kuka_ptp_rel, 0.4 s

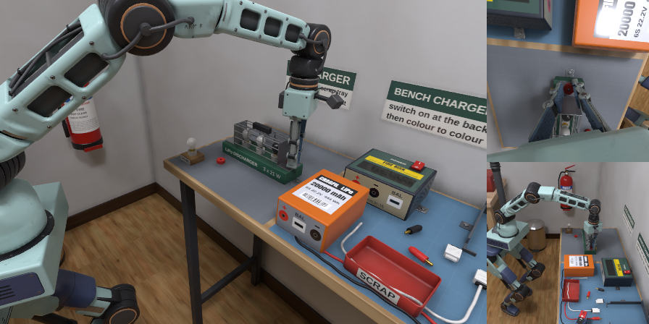R joints 13 46 28 61 -21 77 -120, 651 12 64, 0 -1 -100, -74 -67 0, 22. Torso joints 241. Base. Camera 271 -541 417, 34 80 -49, 92 -38 3

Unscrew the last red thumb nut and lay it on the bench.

PTP_REL {A1 0.05, A2 0.01, A3 0.04, A4 -0.02, A5 0.02, A6 0.03, A7 -0.28}
GRIP(32.2)
